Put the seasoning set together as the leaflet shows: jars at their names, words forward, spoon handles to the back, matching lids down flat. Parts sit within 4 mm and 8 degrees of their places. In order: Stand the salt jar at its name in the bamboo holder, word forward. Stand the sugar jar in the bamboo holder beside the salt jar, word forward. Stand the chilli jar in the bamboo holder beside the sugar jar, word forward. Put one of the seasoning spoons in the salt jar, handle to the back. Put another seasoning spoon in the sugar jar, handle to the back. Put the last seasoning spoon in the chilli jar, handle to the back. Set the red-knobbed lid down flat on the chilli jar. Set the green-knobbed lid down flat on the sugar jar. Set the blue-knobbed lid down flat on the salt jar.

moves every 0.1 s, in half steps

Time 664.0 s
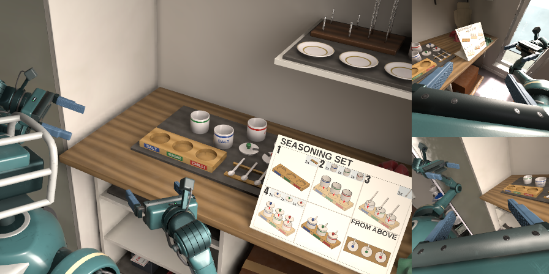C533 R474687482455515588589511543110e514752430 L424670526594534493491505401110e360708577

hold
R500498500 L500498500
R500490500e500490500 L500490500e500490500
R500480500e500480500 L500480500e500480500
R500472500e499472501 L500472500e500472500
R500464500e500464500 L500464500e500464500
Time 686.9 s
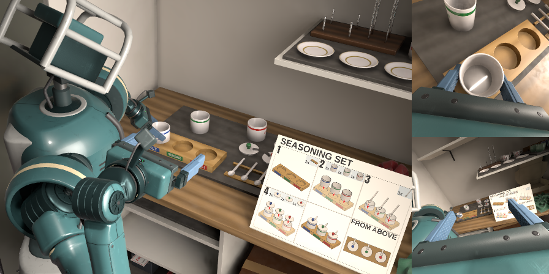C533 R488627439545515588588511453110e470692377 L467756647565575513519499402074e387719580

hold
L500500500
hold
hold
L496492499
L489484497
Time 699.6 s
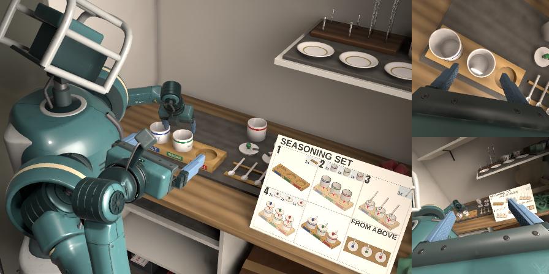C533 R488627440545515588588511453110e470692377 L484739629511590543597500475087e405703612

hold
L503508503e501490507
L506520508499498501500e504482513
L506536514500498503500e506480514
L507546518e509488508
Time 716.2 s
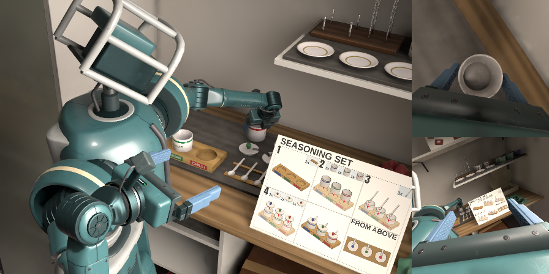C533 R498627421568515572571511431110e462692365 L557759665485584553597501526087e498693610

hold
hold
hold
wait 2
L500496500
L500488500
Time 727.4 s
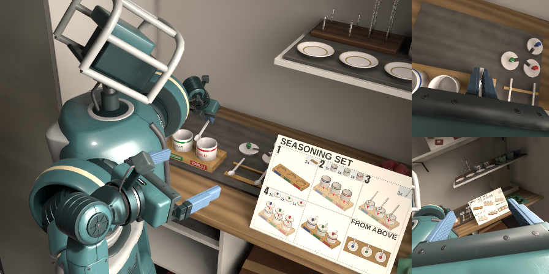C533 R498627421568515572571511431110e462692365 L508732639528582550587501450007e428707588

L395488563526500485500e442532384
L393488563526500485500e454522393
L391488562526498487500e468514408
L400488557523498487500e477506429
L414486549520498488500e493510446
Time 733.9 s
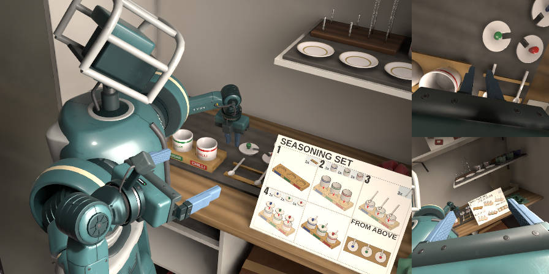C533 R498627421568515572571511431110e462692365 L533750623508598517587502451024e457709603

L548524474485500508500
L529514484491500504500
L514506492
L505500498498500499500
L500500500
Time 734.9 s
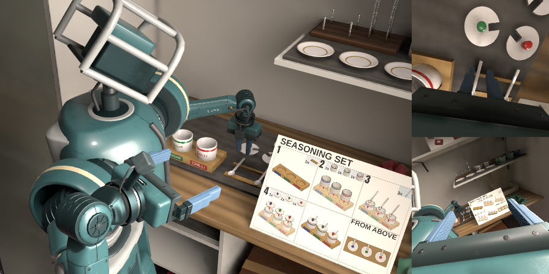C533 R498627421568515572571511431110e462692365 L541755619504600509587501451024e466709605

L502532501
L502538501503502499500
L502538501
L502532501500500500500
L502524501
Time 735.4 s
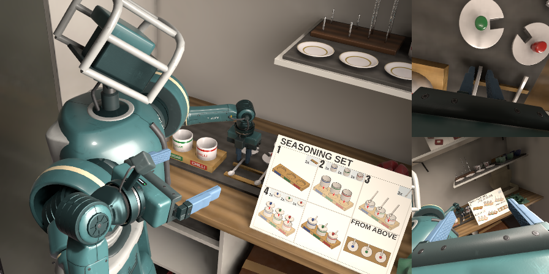C533 R498627421568515572571511431110e462692365 L541764619504599510587502450024e466711603

L500516500
L500508500
hold
hold
hold
L500500500500500500476
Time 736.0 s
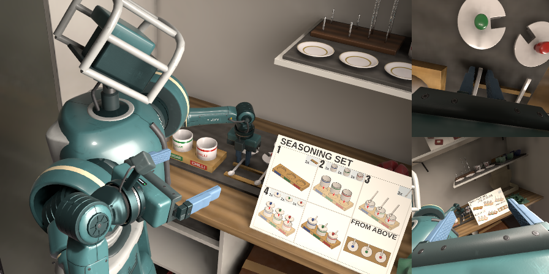C533 R498627421568515572571511431110e462692365 L541766619504599510587502450023e466711603

hold
hold
hold
hold
hold
L499494502
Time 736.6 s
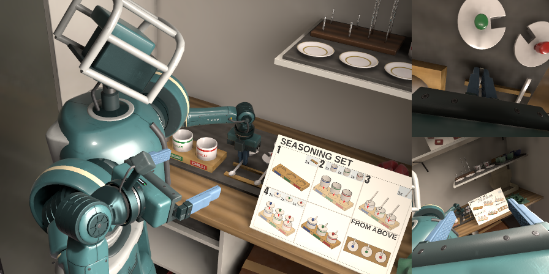C533 R498627421568515572571511431110e462692365 L541766619504599510587502450007e466711603

L499488502
L493470505504500497500
L481448510506500497500
L468426517510500494500
L458408523515500492500
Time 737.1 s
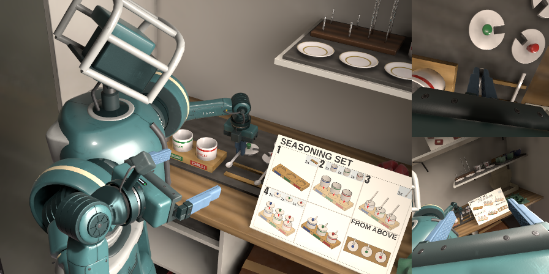C533 R498627421568515572571511431110e462692365 L537755622507599515587501450007e460708604

L448402529519500490500
L441408534523500487500
L430430541526500485500
L419454549532498483500
L409472555537498479500
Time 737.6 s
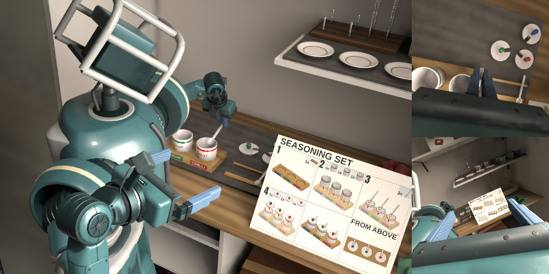C533 R498627421568515572571511431110e462692365 L520733632520591537587501451007e439705598

L405482558537500477500e397522392
L409484555536500481500e422534380
L420484547532498483500e452536387
L437488536526498487500e472528410
L457492524518500492500e482514440
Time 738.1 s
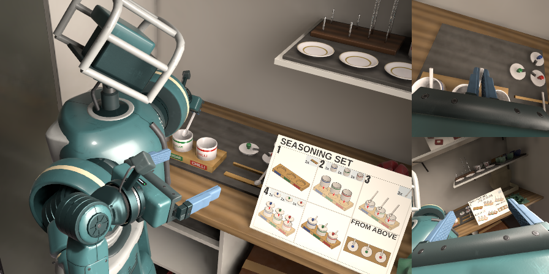C533 R498627421568515572571511431110e462692366 L497728645534571562587501451007e420712570

L476494514510500494500e488504471
L493498505504500497500
hold
hold
L500500500
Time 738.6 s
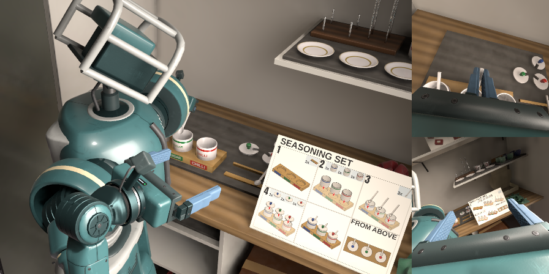C533 R498627421568515572571511431110e462692365 L494727647535567565587502451007e419713566

L500504500
L500514500
L500528500
L499540502500498500500
L499546502
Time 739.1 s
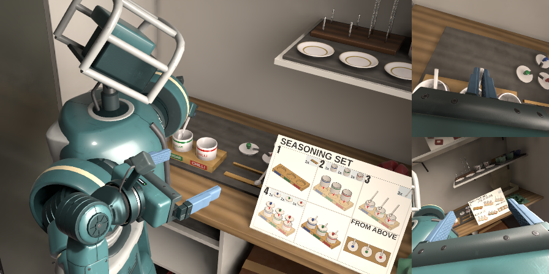C533 R498627421568515572571511431110e462692365 L494734647535567565587502451007e420715564

L500548500
L500544500
L498534499
L499524497
L497518496
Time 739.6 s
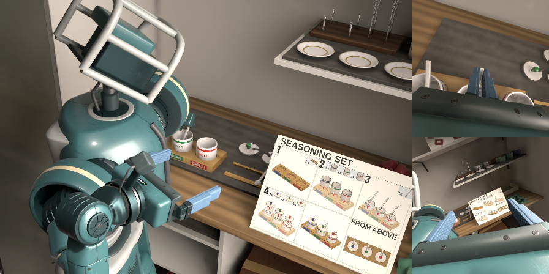C533 R498627421568515572571511431110e462692365 L493744647535567565587502451007e422718559

L496514495
L497508496
L499504497
hold
hold
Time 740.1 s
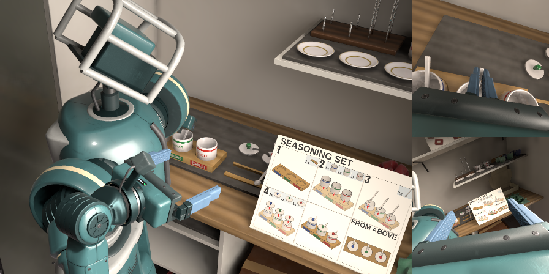C533 R498627421568515572571511431110e462692365 L493746646535567565587502451007e422719557

L500500500500500500517
hold
hold
hold
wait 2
L499494497
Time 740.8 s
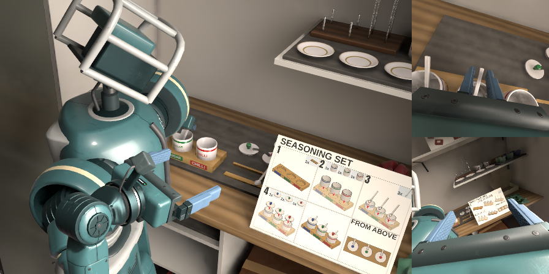C533 R498627421568515572571511431110e462692365 L493746646535567565587502451024e422719557

L501488494
L509482487496500503500
L521478482491502504500
L541476475486504508500
L560478469482506513500e528498570
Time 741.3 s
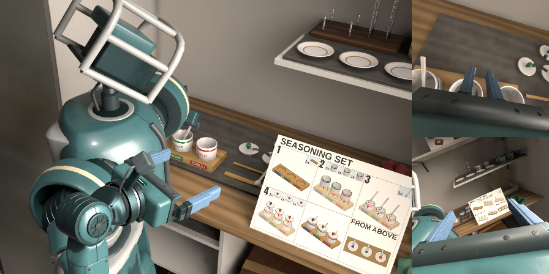C533 R498627421568515572571511431110e462692365 L498741642533572561587502450024e423718563

L582486463475508516500e553500595
L600494459470510518500e581502610
L611506456465512522500
L612514454463514526500e606468619
L609520450463512526500e603444615
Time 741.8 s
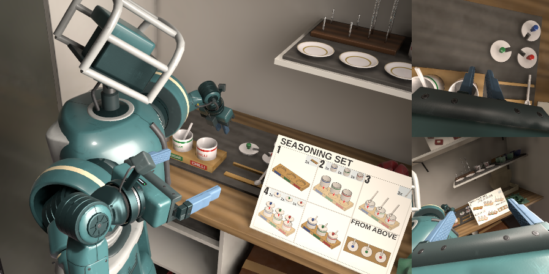C533 R498627421568515572571511431110e462692365 L525740630523591534581502441024e446716592

L603526449466508525500e608442595
L598530446470502522500e611452567
L591530445474496518500
L582526449479490514500
L574524452484486509500
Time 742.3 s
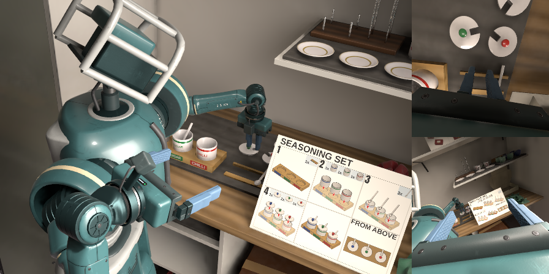C533 R498627421568515572571511431110e462692365 L551749616503600509581502442024e476705608

L560524457487484507500
L547520464489486503500
L532514474493490501500
L520508484496494500500
L511504492
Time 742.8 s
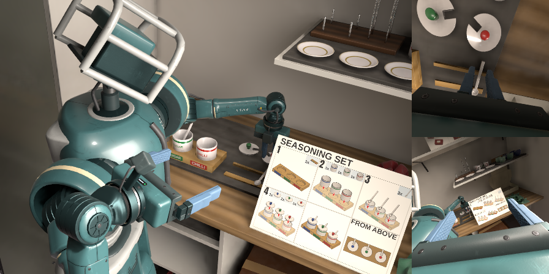C533 R498627421568515572571511431110e462692365 L562753608498600501587502451024e489705606

L504500497
hold
hold
L501512498
L500524496
L500534496498502499500
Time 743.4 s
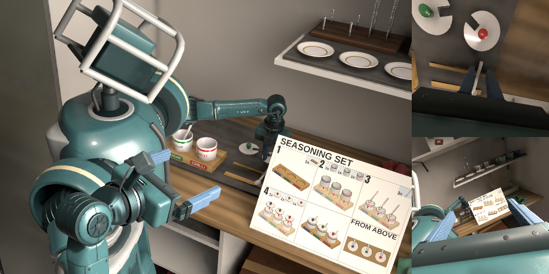C533 R498627421568515572571511431110e462692365 L563756607498600500587502451024e489706605

L500542496499502497500
L502542496
L501536498e500516488
L500524500e501514489
L500516500
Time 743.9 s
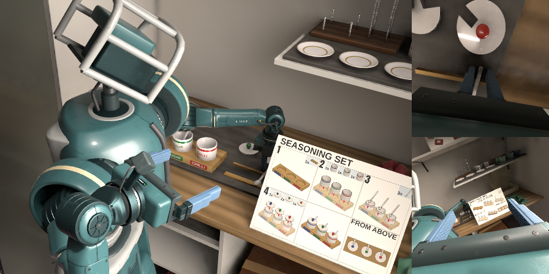C533 R498627421568515572571511431110e462692365 L563766606499600500587501450024e489709603

L500508500
hold
hold
hold
L500500500500500500476
hold
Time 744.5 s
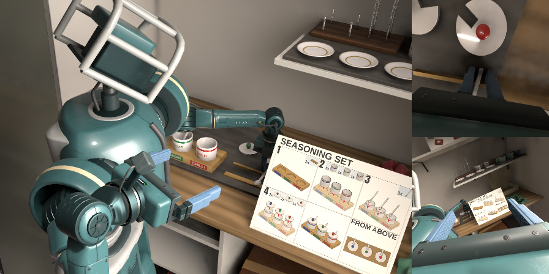C533 R498627421568515572571511431110e462692365 L563767606500600500587500450021e489710602

hold
hold
hold
hold
L500496500
L497492501
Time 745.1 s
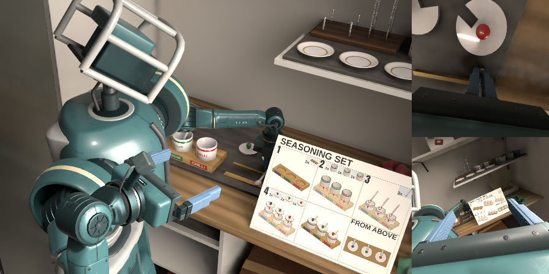C533 R498627421568515572571511431110e462692365 L563766606500600500587500450007e489710602

L489482503
L477472508504502497500
L460458515506504497500
L446446520509506496500
L431438526513506493500
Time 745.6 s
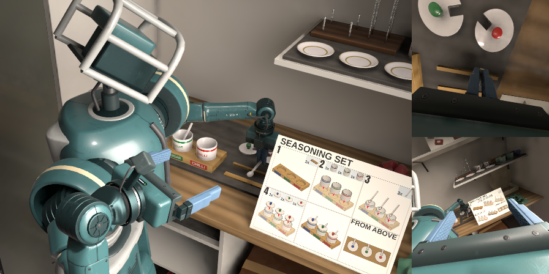C533 R498627421568515572571511431110e462692365 L555757610503600505585500448007e479707606

L417432535516504491500e407496504
L410430544523498487500
L407430554529494484500
L411436559537492479500
L417446560542492477500
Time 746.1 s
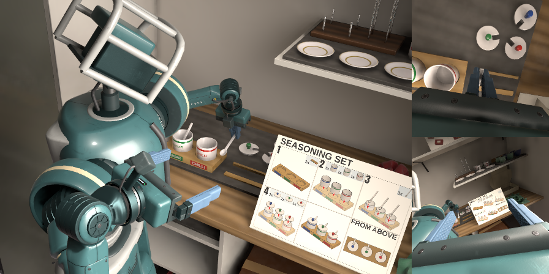C533 R498627421568515572571511431110e462692365 L531737622517594529586500449007e450706603

L428454557542492477500
L442464548538496480500
L459476537530500482500
L473486524521502486500e455508453
L484494512513504493500e478512465
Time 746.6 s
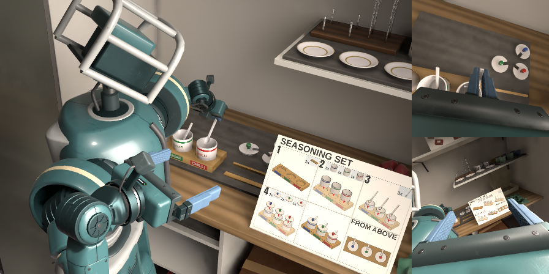C533 R498627421568515572571511431110e462692365 L516728634531576556587500451007e429706589

Le492508485
hold
hold
hold
Le494484511
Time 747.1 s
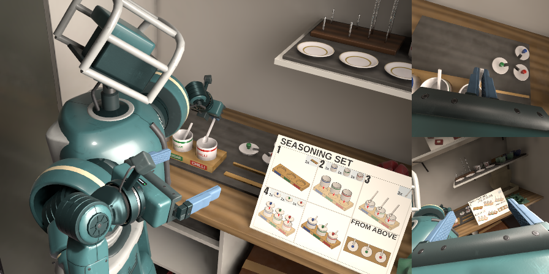C533 R498627421568515572571511431110e462692365 L516728634533575558587500450007e428707587

Le488466518
Le486460522
L500506500e490470515
L500514500e495490504
L499526502e499506493
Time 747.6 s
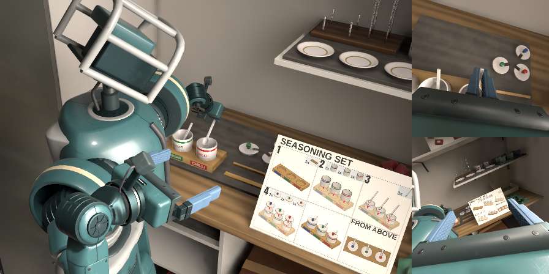C533 R498627421568515572571511431110e462692366 L516730635533575558587501450007e425700591

L499540502502498501500e500514488
L501546503
L500546504
L498542504
L498532499
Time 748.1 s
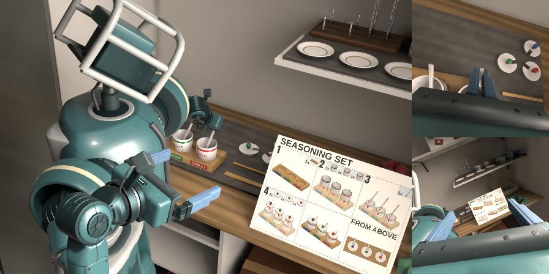C533 R498627421568515572571511431110e462692365 L515742635532574559587501451007e425704588

L499522497e495480513
L498516495e491430550
L497514494e495432547
L496510495e498486508
L497506496497500501500e499518486
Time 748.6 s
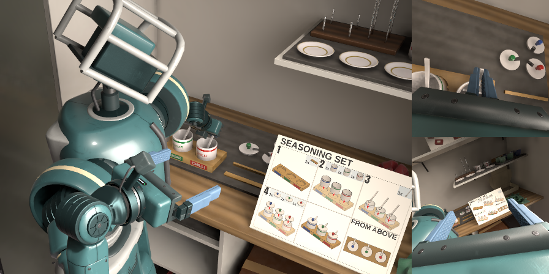C533 R498627421568515572571511431110e462692365 L515746634532574559587501451007e424695594

hold
hold
hold
L498502499500500500517
hold
L500500500
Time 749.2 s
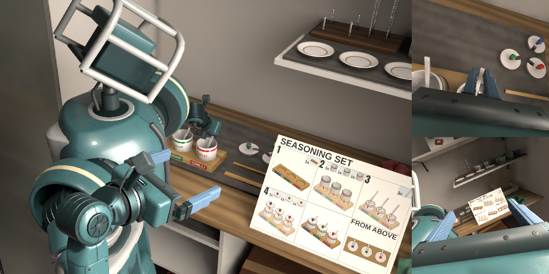C533 R498627421568515572571511431110e462692366 L515746634532574559587501451019e424697592

hold
hold
hold
L499490497500500500509
L502480492e498506495
L515472485
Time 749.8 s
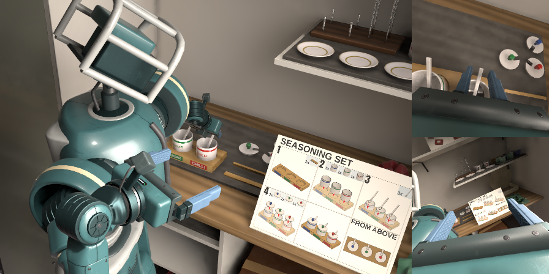C533 R498627421568515572571511431110e462692366 L515744633532575558587501451033e424697592

L536468483499504502500e530500528
L570472481495508504500e563500555
L598482478493510505500e594508565
L616492479493510505500e616510563
L620500481493510505500e624502556
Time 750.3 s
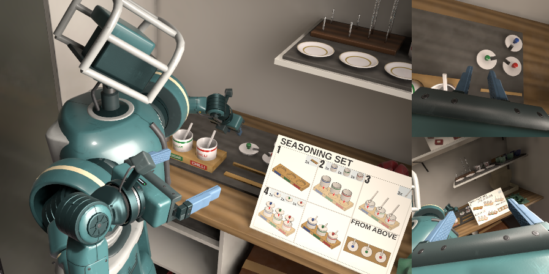C533 R498627421568515572571511431110e462692365 L536738628533578553583502445033e444699605

L614514482493510505500e618494543
L604526484493510505500
L588536484494508503500
L572542489495508504500
L550534491496506503500
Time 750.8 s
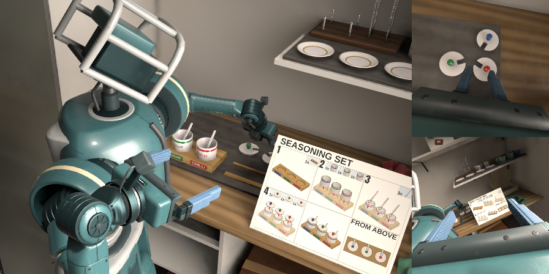C533 R498627421568515572571511431110e462692365 L563746624533583545579503438033e472697613

L531522494
L514512496498502499500
hold
hold
hold
